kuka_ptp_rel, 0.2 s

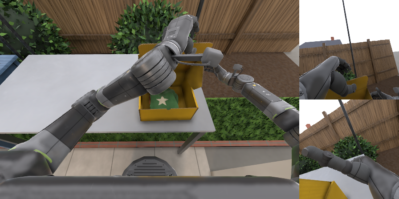R joints 44 53 -55 67 -28 24 157, 615 -300 147, 28 86 -42, 96 -25 13, 76, tips 123 5 34, 21 96 126, 4 96 125, -12 96 122, -28 97 106. L joints 58 1 -56 124 -6 -82 73, 432 -138 434, 56 -61 -56, -72 -2 -69, 43, tips 15 -18 124, 21 -76 126, 4 -76 126, -12 -77 121, -28 -79 109. Torso joints 331. Base. Head 0 54. Camera 73 -3 631, 57 0 -82, 0 -100 0

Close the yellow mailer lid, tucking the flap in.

R: PTP_REL {A1 4.88, A2 -3.48, A3 -4.03, A4 -6.82, A5 -1.96, A6 7.56, A7 2.05}
R: GRIP(76.2)
L: PTP_REL {A1 2.21, A2 -1.29, A3 -1.60, A4 -1.36, A5 -0.53, A6 -3.77, A7 0.33}
L: GRIP(43.5)
SET_torso({t1 1.2})
